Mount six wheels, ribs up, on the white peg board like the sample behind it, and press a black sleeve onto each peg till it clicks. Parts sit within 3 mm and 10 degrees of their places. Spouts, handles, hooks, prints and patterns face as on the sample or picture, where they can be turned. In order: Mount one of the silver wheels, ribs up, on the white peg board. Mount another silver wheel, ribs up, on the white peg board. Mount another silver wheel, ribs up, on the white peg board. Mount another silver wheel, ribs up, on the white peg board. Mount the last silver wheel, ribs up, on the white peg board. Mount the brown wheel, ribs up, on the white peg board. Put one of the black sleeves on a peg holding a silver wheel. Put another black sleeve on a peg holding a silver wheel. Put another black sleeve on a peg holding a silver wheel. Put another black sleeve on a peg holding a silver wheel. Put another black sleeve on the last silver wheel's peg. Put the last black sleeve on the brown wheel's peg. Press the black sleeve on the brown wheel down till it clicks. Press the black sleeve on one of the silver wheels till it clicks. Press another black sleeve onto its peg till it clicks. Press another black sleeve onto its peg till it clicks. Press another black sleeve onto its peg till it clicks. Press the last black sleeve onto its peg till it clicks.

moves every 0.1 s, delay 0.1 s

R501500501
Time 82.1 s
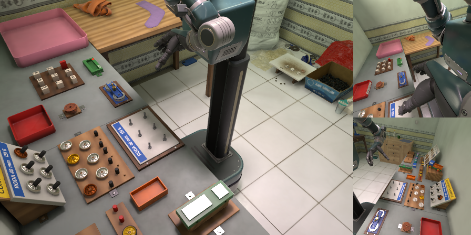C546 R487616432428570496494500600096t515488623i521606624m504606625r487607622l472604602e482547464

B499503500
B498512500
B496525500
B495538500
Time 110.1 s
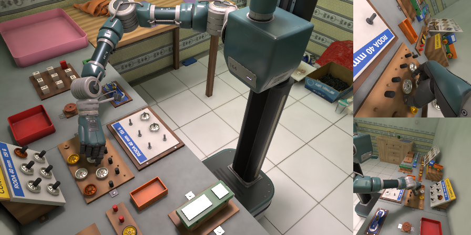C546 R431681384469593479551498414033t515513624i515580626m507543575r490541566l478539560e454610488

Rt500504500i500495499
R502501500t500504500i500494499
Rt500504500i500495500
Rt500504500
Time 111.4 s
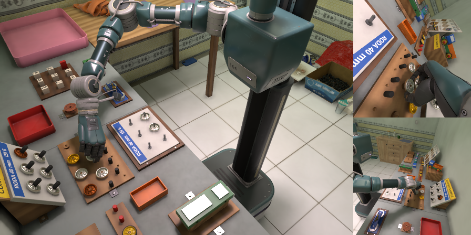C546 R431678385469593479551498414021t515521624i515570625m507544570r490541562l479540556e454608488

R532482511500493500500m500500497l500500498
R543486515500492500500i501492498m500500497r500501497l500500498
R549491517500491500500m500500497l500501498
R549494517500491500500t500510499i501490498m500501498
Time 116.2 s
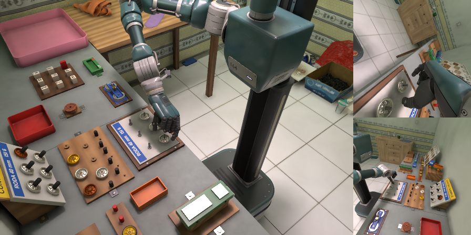C546 R488675405480593469581498441042t515507624i515585626m506544573r490540565l478540556e459602506

R459490469r500500501
R454495466500502501500l500500502
R453498465500502501500l501500501
R453500465500502501500
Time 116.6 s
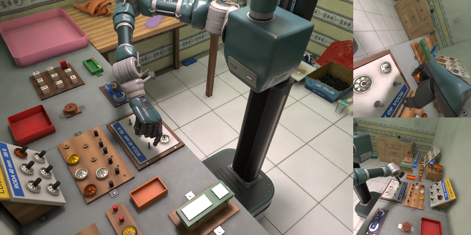C546 R473670394479593469579498439041t515508624i515585626m506544574r490540566l478540559e456602499

R454503466500502500500
R454505466499502500500
R455508467499502501500
R463510473499502501500
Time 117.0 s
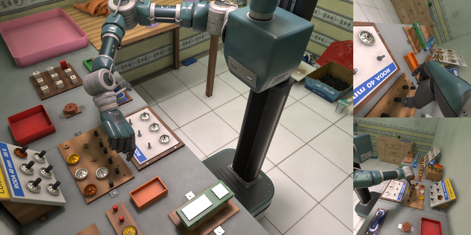C546 R453671379479593470578497437041t515508624i515585626m506544574r490540566l479540559e454608485

R474512481500502501500
R487508490
hold
hold
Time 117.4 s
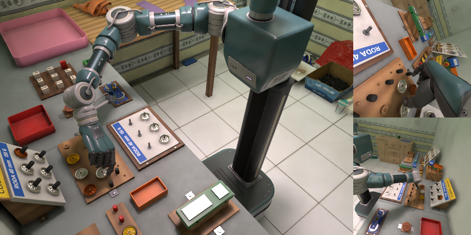C546 R441675371478593470577497436041t515508624i515585626m506544574r490540566l479540559e454613475

hold
hold
hold
R502506500t500505500i500496500
R502513500500501501500
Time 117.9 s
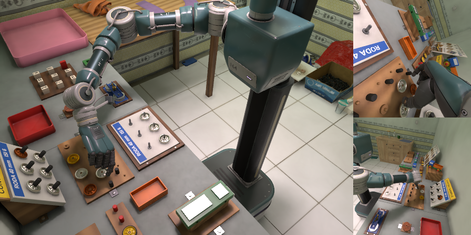C546 R441675371477593470576498435041t515508624i515585626m506544574r490540566l479540559e454613475

R502516500i500496500
R502514499t500504500i500495500
R502510499i500495500
R501507500t500503500i500495500
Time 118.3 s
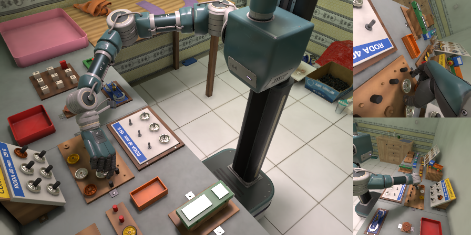C546 R441680371476592470576498435034t515513624i515580626m506544574r490540566l479540559e454615474

R501503500t500504500i500495500
Rt500504500i500494500
Rt500504500i500494500
Rt500504500i500494500
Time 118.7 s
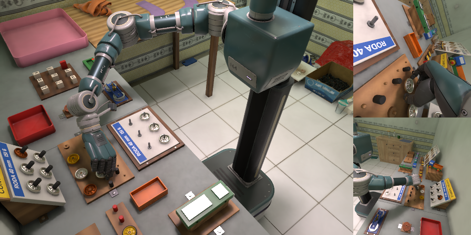C546 R441682371476592470576498435026t515518624i515573626m506544574r490540566l479540559e454617474

Rt500504500i500494500
Ri500496499
Rt500510498i501490497m500500498r500500498l500500499
R501497500t501516496i502484495m500500497r500500497l500500497
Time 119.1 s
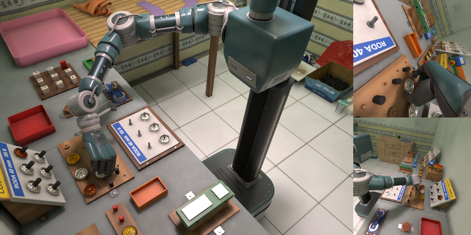C546 R441682370476592470576498435022t515519625i515570626m507544574r490540566l479540559e454617474

R501493500t501517496i502483495m500500497
R501488500t501518496i502482495m500500497r500500497l501500498
R503484501m500500497r500500497l501501498
R509480505500499500500m500500497l501501498
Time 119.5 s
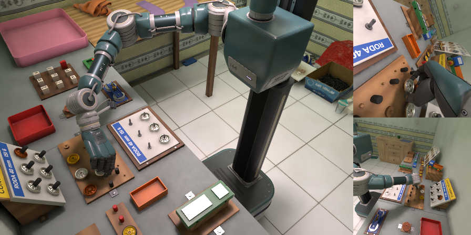C546 R441679371476592470576498435021t515521624i515569625m507544570r490540562l479540556e454615474

R518478512m500500497r500500497l500500498
R530481521500499500500m500500497l500500498e499482526
R540486528500499500500m500500497r500501497l500500498
R545492532500498500500
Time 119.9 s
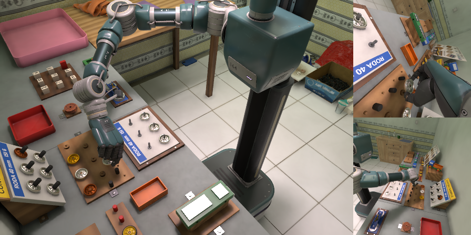C546 R450672377477592470577498436021t515521624i515569625m507544566r490540559l479540553e454609481

R546497532m500500497r500501498l500501498
R546501532
R545505531500498499500
R537509526m500501499r499501499
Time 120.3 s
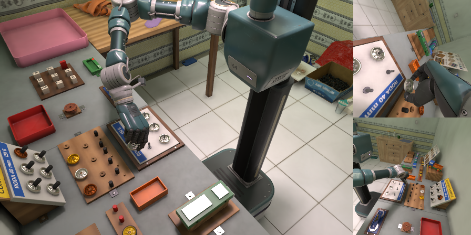C546 R468671390477592469578498437021t515521624i515569625m507544563r490541557l478541551e455604495

R527511518e503497513
R515508509501499500500e501497505
hold
hold
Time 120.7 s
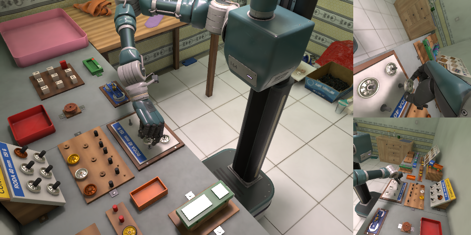C546 R477674397478592469579498439021t515521624i515569625m507545562r490542556l478541551e457602501

hold
R501501499
R501504499
R502505499
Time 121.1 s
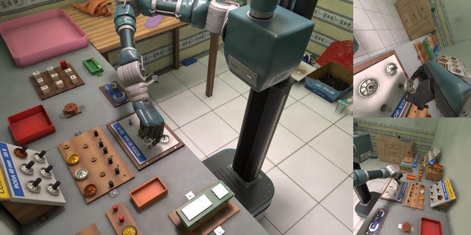C546 R477675397478593469579498439021t515521624i515569625m507545562r490542556l478541551e457602500

R502505500
R501504500
R501504500
hold
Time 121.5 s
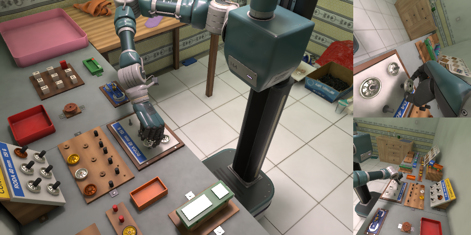C546 R477677397478593469579498439021t515521624i515569625m507545562r490542556l478541551e457603500

hold
hold
R501506500
R501512500
R502512499
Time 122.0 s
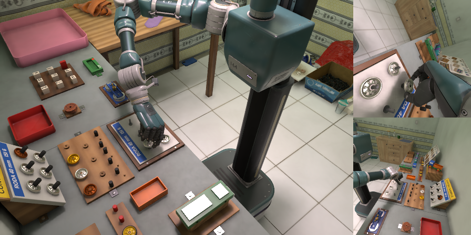C546 R477678397478593469579498439021t515521624i515569625m507545562r490542556l478541551e457604499

R502508499
hold
hold
R501500500
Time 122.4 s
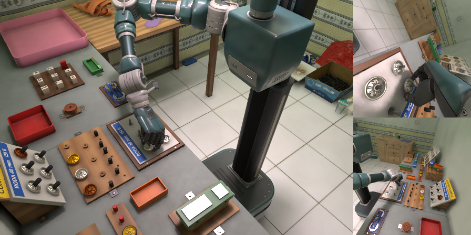C546 R477682397478593469579498439021t515521624i515569625m507545562r490542556l478541551e456606498

hold
Rt500513497i502487497r500501499
Rt500505499i501496499r500501500
R501499500t500499500i500501500r500499500
Ri500501500r500499500
Rt501498500i500501500
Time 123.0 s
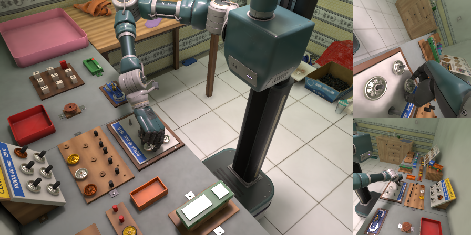C546 R477682397478593469579498439023t514520624i515570625m507545562r490542556l478541551e456606499

Rt500498500i500502500
R502499499t500494500i500507500m500499502r500500501l500499501
R502496499t500490500i500512500m500499506r500499504l501498503
R502492500i500512500m500499508l500498505
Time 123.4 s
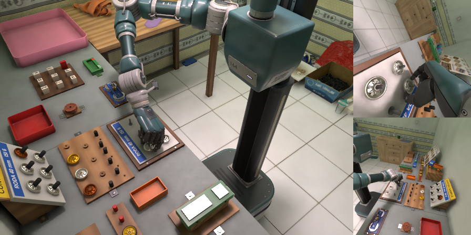C546 R477682397478593469579498439027t514516624i514573625m507545563r490541556l478541551e456606499

R501486500m500499507r500499506
R500481499m499500505r500500505
R492478494500502500500m499500504r500500504l501500502
R481479489500505500500
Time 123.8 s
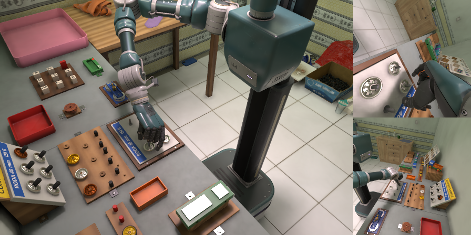C546 R477677397478593469579498439041t515508624i514585625m507543572r490540563l478539556e457604500

R466483481499506500500r500500502l501500502
R456490476500506500500l500500502
R451495473500506500500
R450498473500506501500l500500501
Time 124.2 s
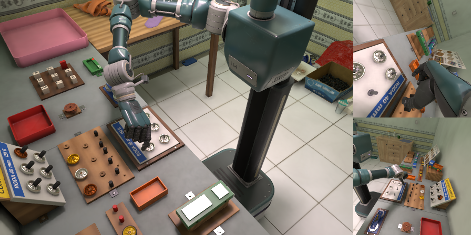C546 R464670390476593470574497433041t515508624i514585625m506543574r490540566l479539558e456603496

R450500473499507501500
R451502473499507501500
R451506474500507501500
R453508474500506501500
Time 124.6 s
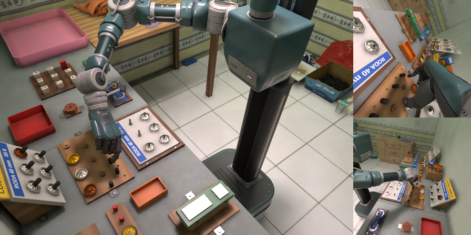C546 R443670379474592472568497427041t515508624i514585625m506543574r490540566l479539559e454607486

R461511479499506501500
R473512485499505501500
R486508493500504501500
hold
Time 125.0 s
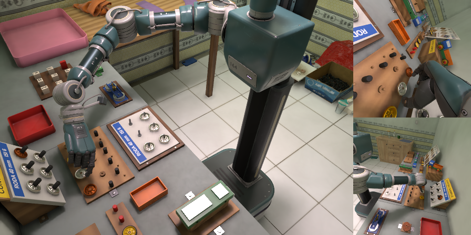C546 R426674370472592474562497422041t515508624i514585625m506543574r490540566l479539559e454612473

R501499500
hold
hold
hold
R502506499t500505500i500495500
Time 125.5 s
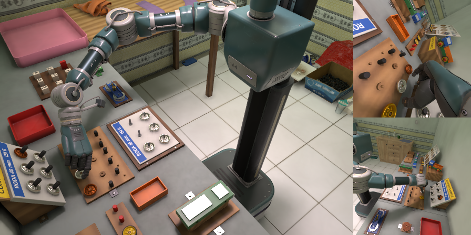C546 R425675370471592475561497420041t515508624i514585625m506543574r490540566l479539559e454613472

R502512499500499500500
R501516499t500505500i500495500
R501514500t500504500i500495500
R502510500t500504500i500495500
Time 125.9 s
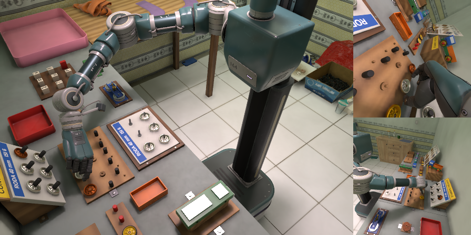C546 R425680369471592474561497421034t515513624i515580625m506543574r490540566l479539559e454615471

R502506500i500495500
Rt500504500i500495500
R501501499t500504500i500495500
Rt500504500i500495500
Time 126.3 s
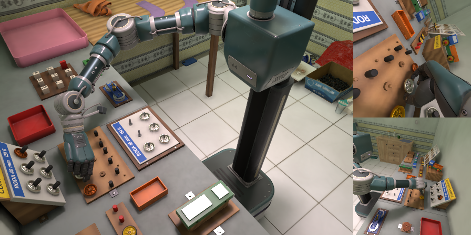C546 R425682369471592474561497421027t515517624i515574625m506543574r490540566l479539559e455617471

Rt500504500i500495500
R502499500t500504500i500495500
Rt501502500
R502498500t501507499i501492498m500500498r500500498l500500499
R501496500t501512498i502488497m501500497r500500497l501500497
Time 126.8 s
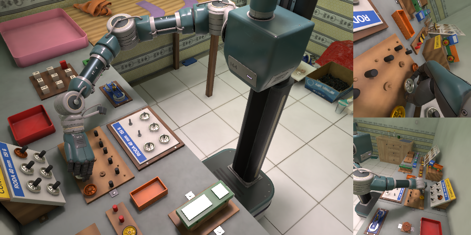C546 R425682369471592474561497421023t515519624i515571626m506543574r490540566l479539559e455617471

R501493500t501513498i502488497m500500497
R502488500t501515497i502487497m500500497r500500497l501501497
R503484501i501487497m500500497r500500497
R509481508i501486497m500500497l500500498
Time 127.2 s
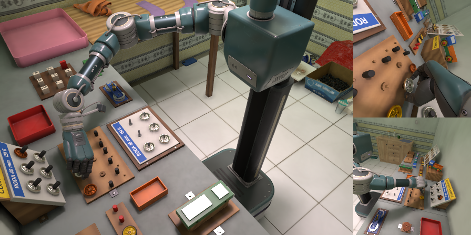C546 R425679369471592474561497421021t515521624i516569625m506543570r490540562l479540556e454616471

R518479516t501515497m500500497r500500497l500500498
R529481527i502485496m500500497l500500498e499479537
R537486535m500500497r500501497l500501498e502479543
R542492540e505481547
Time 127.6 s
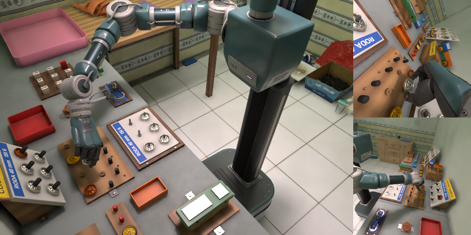C546 R433672377471592474561497421020t515521624i515569625m506543566r490540559l479540553e454609480

R543495540500500500500t501517496i502483495m500501498r500501498l500501499
R544498540t501518496r500501498l500501499
R544501539500499500500m500501498
R543503539i503484496m500501499r499501499l500501499
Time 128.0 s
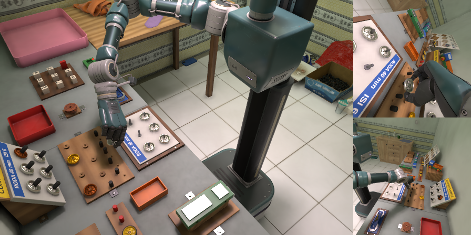C546 R450670394470592474561497421021t515521624i514569625m506544564r490541557l478541552e457602499

R541505538
R535508532
R526510523
R514508511
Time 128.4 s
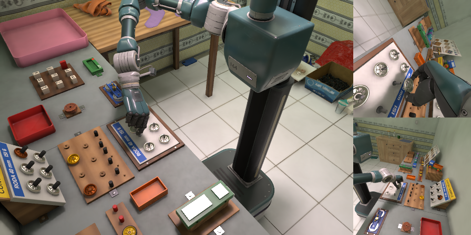C546 R465673409470592473562497421021t515521624i515569625m506545563r490542556l478542551e462601514

hold
R502500500
hold
hold
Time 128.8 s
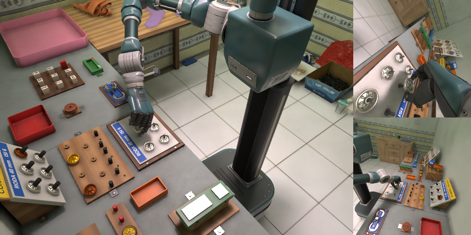C546 R467674410471592474562497421021t515521624i515569625m506545563r490542556l478542551e463602517

R500501499
R500503499
R500505499
R501505500
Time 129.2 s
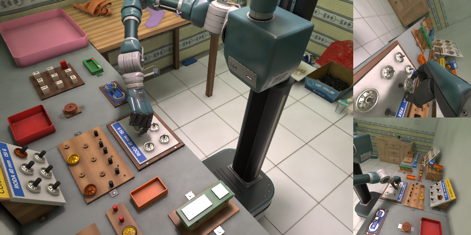C546 R467675410471592474562497421021t515521624i515569625m506545563r490542556l478542551e463602517

R501505500
R502504500
hold
hold
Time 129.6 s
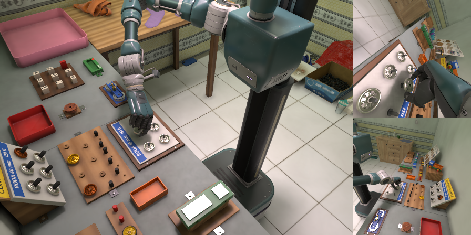C546 R467677410471592474562497421021t514521624i515569625m506545563r490542556l478542551e463603516

hold
R502506500
R502512500
R502513500e498503497
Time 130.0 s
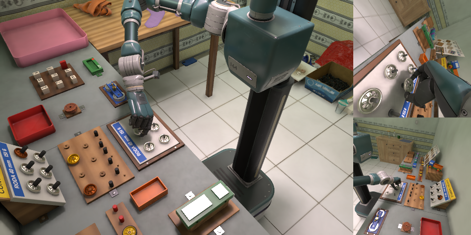C546 R467679410471592474562497421021t514521624i515569625m506545563r490542556l478542551e463603516

R502508500t504517496r500501500e499501498
Re500500500
R502501500
hold
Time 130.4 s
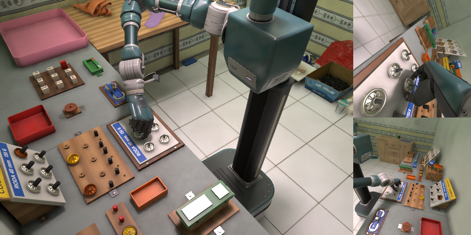C546 R467682410471592474562497421021t516521624i515569625m506545563r490543556l478542551e462604515

hold
Rt501509498i501491498
R501499500t500500501i500499500
Rt500499500i500501500
Rt500499500i500501500
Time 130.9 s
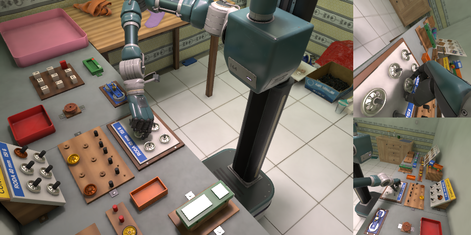C546 R467682411471592474562497421023t515520625i515571626m506545563r490543556l478542551e462604515

Rt500498500i500502500
R502499499t500498500i500502500
R502496499t500492500i500509500m500499504r500499502l501498502
R502492499t500489500i500513500m500499506r500498506l500499502
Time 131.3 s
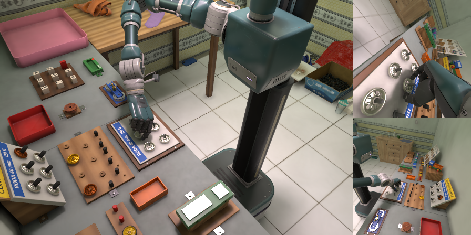C546 R467682411471592474562497421027t515518625i515573626m506545563r490543556l478542551e462604515

R501486500t500492500i500510500m500500506r500499505l501498505
R501481498m500500506r500499503l500499503
R497478490m500500505r500500502l501498503
R491480481m500499504r500500502l501499503
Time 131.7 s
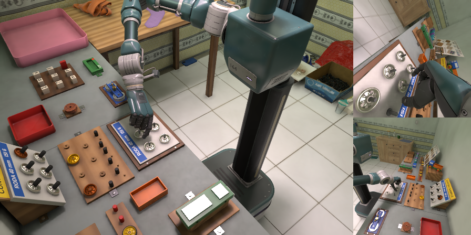C546 R467676410471592474562497421041t515509625i515585626m506544571r490541562l478540555e463602516

R483485469500501500500r500500502
R478490460r500500502
R476494455500501500500r500500502l500500501
R475496454500501500500l500500501
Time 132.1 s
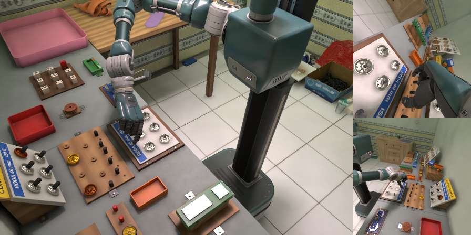C546 R459670397471592474561497421041t515508624i515585626m506543574r490541564l479539558e459600506

R475499454r500499501l500500501
R476500455500501501500
R476502455
R476503455500501501500
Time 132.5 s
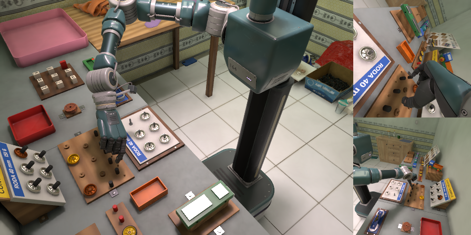C546 R448670378471592475560497420041t515508624i515585626m506543574r490540566l479539559e455602488

R475506455500501500500
R476508457500502500500
R481510465
R488510475
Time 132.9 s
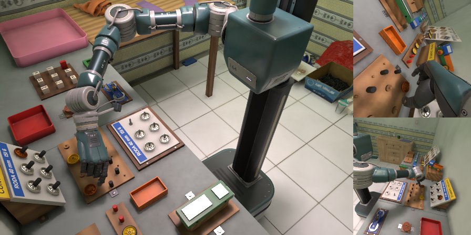C546 R438672360471593476559497419041t515508624i515585626m506543574r490540566l479539559e454608469

R494507487
hold
hold
hold
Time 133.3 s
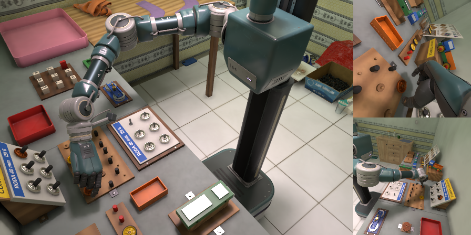C546 R435675355470592476559497419041t515508624i515585626m506543574r490540566l479539559e456612461

hold
R501506500t500502500i500498500
R501513499499500501500t500504500i500496500
R501516499
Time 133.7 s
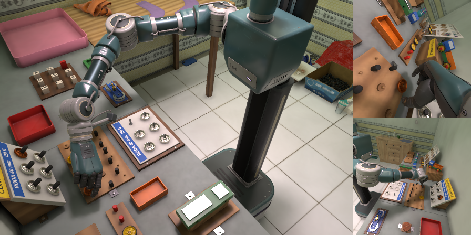C546 R435676355470592476558497419039t515509624i515584626m506543574r490540566l479539559e456612461

R501513500t500504500i500496500
R501509500t500504500i500495500
R501506500i500495500
R502503499t500504500i500495500
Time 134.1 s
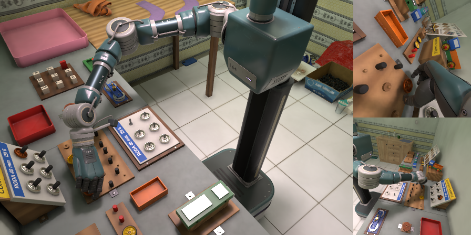C546 R435682355470592475558497419032t515514624i515578626m506543574r490540566l479539559e456616461

R502501500t500504500i500494500
Rt500504500i500494500
Rt500504500i500494500
Rt500504500i500494500
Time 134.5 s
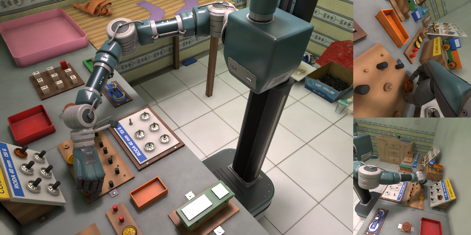C546 R435682355470592475558497419024t515518625i515571626m506543574r490540566l479539559e456616461

Rt500501500i500498500
Rt500506499i501493498
R501496499t501513497i502487496m500500497r500500497l500501498
R501493499t501518496i502482495l501500497
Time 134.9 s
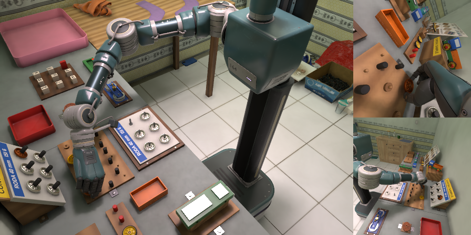C546 R435682355470592475559497419022t515519625i515569625m506543574r490540566l479539559e456616461

R502488500m500500497r500500497l501501497
R503485502t501518496m500500497r500500497l501501497
R505481511m500500497
R508479523m500500497r500500497l500500498
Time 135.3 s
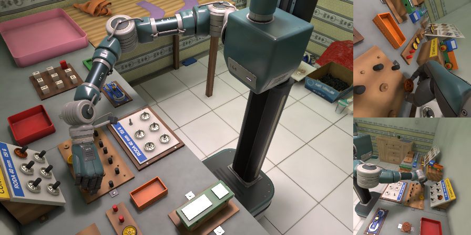C546 R435677355470592475559497419021t516520624i515568625m506543569r490540561l479540555e456614461

R513482539m500500497r500501497l500500498
R518487550e497481550
R520492556m500500497r500501498l500501498e500483553
R520494556
